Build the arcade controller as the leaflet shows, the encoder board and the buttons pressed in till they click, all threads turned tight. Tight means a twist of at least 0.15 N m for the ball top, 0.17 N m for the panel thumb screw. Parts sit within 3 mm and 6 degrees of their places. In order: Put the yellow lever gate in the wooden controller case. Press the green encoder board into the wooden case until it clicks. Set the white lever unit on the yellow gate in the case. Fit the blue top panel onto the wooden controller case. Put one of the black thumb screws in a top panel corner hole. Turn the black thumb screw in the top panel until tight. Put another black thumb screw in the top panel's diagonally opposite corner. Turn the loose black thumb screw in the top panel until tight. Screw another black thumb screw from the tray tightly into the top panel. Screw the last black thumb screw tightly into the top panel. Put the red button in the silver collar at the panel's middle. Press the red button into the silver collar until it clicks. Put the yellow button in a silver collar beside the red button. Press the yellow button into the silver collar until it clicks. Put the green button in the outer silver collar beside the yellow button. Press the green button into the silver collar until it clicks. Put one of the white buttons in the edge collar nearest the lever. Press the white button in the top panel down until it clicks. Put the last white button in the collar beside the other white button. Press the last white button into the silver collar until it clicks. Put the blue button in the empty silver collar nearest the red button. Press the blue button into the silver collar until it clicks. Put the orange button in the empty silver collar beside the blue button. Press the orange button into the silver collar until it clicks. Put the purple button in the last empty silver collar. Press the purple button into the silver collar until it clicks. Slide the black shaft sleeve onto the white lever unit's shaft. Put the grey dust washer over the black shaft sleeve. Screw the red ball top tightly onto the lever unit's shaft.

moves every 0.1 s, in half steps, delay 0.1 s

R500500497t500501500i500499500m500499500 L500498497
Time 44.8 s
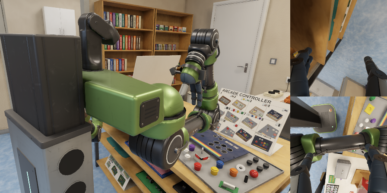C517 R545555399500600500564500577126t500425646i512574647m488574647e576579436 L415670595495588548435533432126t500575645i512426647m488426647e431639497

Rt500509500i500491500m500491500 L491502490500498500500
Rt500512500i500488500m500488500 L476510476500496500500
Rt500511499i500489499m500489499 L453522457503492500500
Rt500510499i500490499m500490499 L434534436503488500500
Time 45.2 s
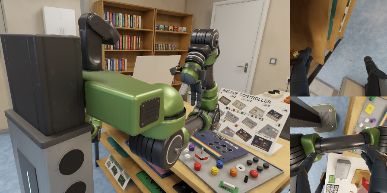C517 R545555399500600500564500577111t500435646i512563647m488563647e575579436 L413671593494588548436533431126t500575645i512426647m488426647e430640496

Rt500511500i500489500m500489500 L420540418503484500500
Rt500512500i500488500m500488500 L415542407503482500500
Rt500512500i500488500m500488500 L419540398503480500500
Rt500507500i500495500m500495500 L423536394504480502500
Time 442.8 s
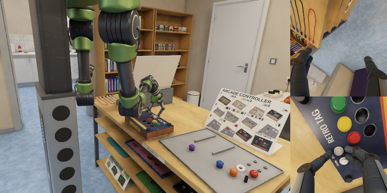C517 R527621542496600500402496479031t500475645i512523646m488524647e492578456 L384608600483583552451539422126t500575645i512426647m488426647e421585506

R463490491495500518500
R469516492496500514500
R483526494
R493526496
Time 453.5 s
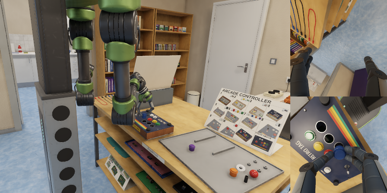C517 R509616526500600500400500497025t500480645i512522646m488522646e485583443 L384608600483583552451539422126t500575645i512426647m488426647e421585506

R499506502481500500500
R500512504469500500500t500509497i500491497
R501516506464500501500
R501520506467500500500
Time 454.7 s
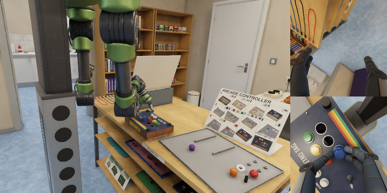C517 R509622528500597475400500497025t500479645i512522646m488521646e486579456 L384608600483583552451539422126t500575645i512426647m488426647e421585506

R500502493526500500500
R500504486535500501500
R500506486535500501500
R500508488
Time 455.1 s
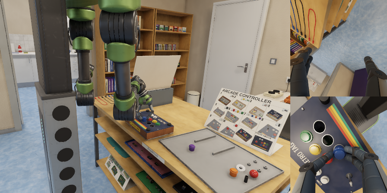C517 R509623527500599488400500497025t500479645i512522646m488521646e486581450 L384608600483583552451539422126t500575645i512426647m488426647e421585506

R500508493
R500506496504500500500
hold
hold
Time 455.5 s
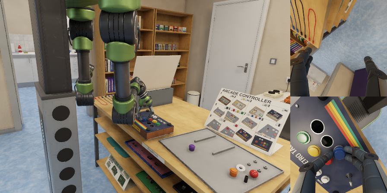C517 R509624527499600495400499497025t500479645i512522646m488521646e485582444 L384608600483583552451539422126t500575645i512426647m488426647e421585506

hold
hold
hold
Rt500505499i500496499m500496499
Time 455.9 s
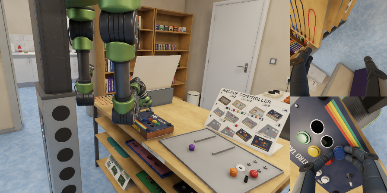C517 R509624526499600495400499497025t500479645i512522646m488521646e485583444 L384608600483583552451539422126t500575645i512426647m488426647e421585506

Rt500499500i500499500m500499500
Rt500499500i500501500m500502500
Rt500498500i500503500m500503500
Rt500497500i500504500m500504500
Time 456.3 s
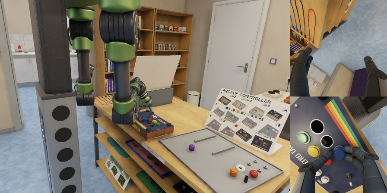C517 R509624526499600495400499497028t500477646i512523646m488523647e485583444 L384608600483583552451539422126t500575645i512426647m488426647e421585506

Rt500497500i500504500
Rt500496500i500502500
Rm500501500
Rm500501500
hold
R497486498t500499500
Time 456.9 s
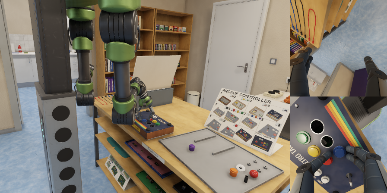C517 R509624526499600495400499497036t500473646i512527646m488526647e485583444 L384608600483583552451539422126t500575645i512426647m488426647e421585506

R495464497501500503500
R482454495504500509500
R464464494506500520500
R458490492508500524500
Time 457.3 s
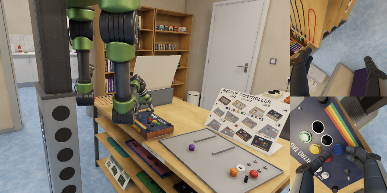C517 R508619526497600496400497497037t500472646i512527646m488527647e485582444 L384608600483583552451539422126t500575645i512426647m488426647e421585506

R465514495506500520500
R482528495
R492526497
R498520496
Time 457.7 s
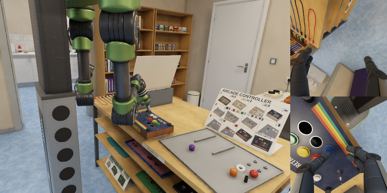C517 R503621526487599499401487497037t500472645i512527646m488527647e485583442 L384608600483583552451539422126t500575645i512426647m488426647e421585506

R498520496
R498520496
hold
hold
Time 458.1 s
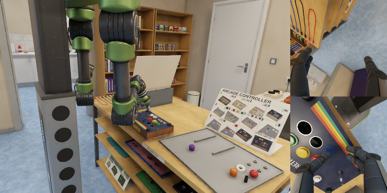C517 R503622526488599500401488497036t500473644i512527646m488527647e485583442 L384608600483583552451539422126t500575645i512426647m488426647e421585506

Rt500497502
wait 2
R498490496500500504500t500496503
R504468490500502504500t500492503i500504501m500504500
R529458466498512503500t500492502i500504500
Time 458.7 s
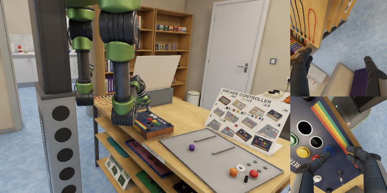C517 R503621526488599500401488497036t500473645i512527646m488527647e485583442 L384608600483583552451539422126t500575645i512426647m488426647e421585506

R559458438497522501500t500496500
R584472413497532498500t500501499
R593482403495536497500
R598490399495538497500t500502499
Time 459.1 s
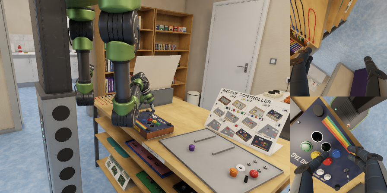C517 R510616519487599500401487507046t500467647i512530646m488530647e486584439 L384608600483583552451539422126t500575645i512426647m488426647e421585506

R599494400495538497500
R599496400493538496500
R599498400494538494500
R599502400494538494500
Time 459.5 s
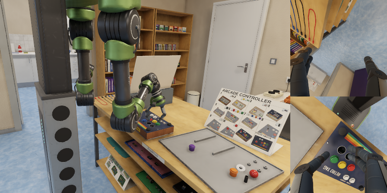C517 R526614503488599500405489528045t500469646i512530646m488531647e487585431 L384608600483583552451539422126t500575645i512426647m488426647e421585506

R599504400496538495500
R599506400496538495500
R599506400496538495500
R599508400496538495500
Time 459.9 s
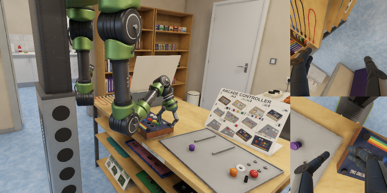C517 R542615487490600500413491548045t500469646i512530646m488531647e488585427 L384608600483583552451539422126t500575645i512426647m488426647e421585506

R599508400496538495500
R599508400497538493500
R599508400495538492500
R599508400495538492500
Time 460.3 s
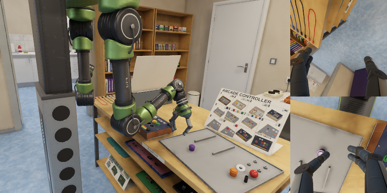C517 R558616471492600501425494565045t500469646i512530646m488531647e489585426 L384608600483583552451539422126t500575645i512426647m488426647e421585506

R599508400496538495500
R599510400496538495500
R601512401496538495500
R601514401497538493500
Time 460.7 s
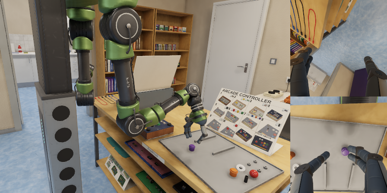C517 R574618455494600500440496580045t500469646i512530646m488531647e495584428 L384608600483583552451539422126t500575645i512426647m488426647e421585506

R601516401499538494500
R599518400499538494500
R598522401499538494500
R595522404499536494500
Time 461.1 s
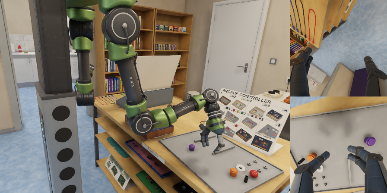C517 R591621440497600501459498591045t500469646i512530646m488531647e505583428 L384608600483583552451539422126t500575645i512426647m488426647e421585506

R590522410499534494500
R574516424498528496500
R557512444498522496500
R533506467
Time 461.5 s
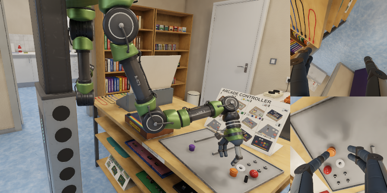C517 R605624425499600501477499597045t500469646i512530646m488531647e518579427 L384608600483583552451539422126t500575645i512426647m488426647e421585506

hold
hold
hold
R498498499
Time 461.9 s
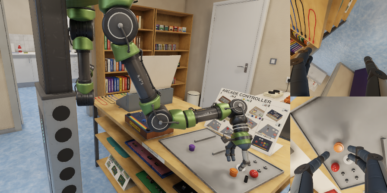C517 R610625421500600500482500598045t500469646i512530646m488531647e522577426 L384608600483583552451539422126t500575645i512426647m488426647e421585506

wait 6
R498498499500502500500
R498502499
R498518499
R498538499
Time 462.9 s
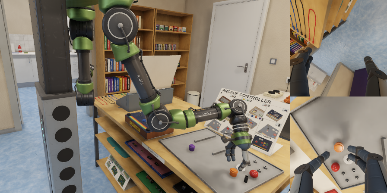C517 R610626421500600500483500599045t500469646i512530646m488531647e522577426 L384608600483583552451539422126t500575645i512426647m488426647e421585506

R498550499
R498552499
R498536499
hold
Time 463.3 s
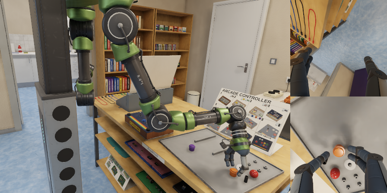C517 R610632421500600500483500599045t500469646i512530646m488531647e522577426 L384608600483583552451539422126t500575645i512426647m488426647e421585506

hold
Rt500504500i500496500m500496500
Rt500512500i500489500m500488500
Rt500512500i500489500m500488500
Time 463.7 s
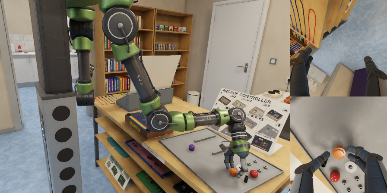C517 R610635421500600500483500599041t500471646i512529646m488529647e521577426 L384608600483583552451539422126t500575645i512426647m488426647e421585506

Rt500511500i500489500m500488500
Rt500503499i500499500m500498499
Rt500507497i500496498m500496498
Rt500511495i500493497m500493497
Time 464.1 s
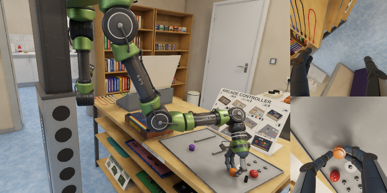C517 R610635421500600500483500599027t500478646i512522647m488522647e521577426 L384608600483583552451539422126t500575645i512426647m488426647e421585506

Rt500510496m500492497
Rt500510497i500491498m500490497
hold
hold
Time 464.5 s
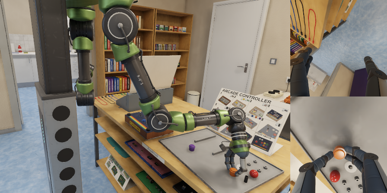C517 R610635421500600500483500599025t500479645i512522646m488522647e521577426 L384608600483583552451539422126t500575645i512426647m488426647e421585506

hold
R498474499
R494452501500498500500
R477434521500488500500
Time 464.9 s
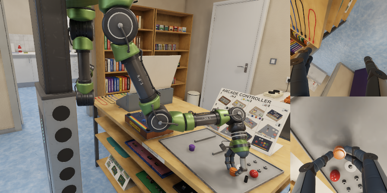C517 R610633421500600500483500599025t500479645i512522647m488521647e521577426 L384608600483583552451539422126t500575645i512426647m488426647e421585506

R454434546500478500500
R430446572500466500500
R415458588500458500500
R407468595500454500500
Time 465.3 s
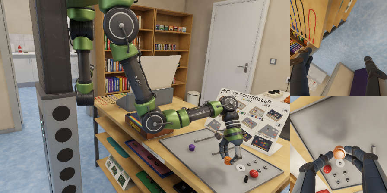C517 R603623428500600500471500596025t500479645i512522647m488521647e516579427 L384608600483583552451539422126t500575645i512426647m488426647e421585506

R404474598500452500500
R403478600502452501500
R403480600502452501500
R402484599502452501500
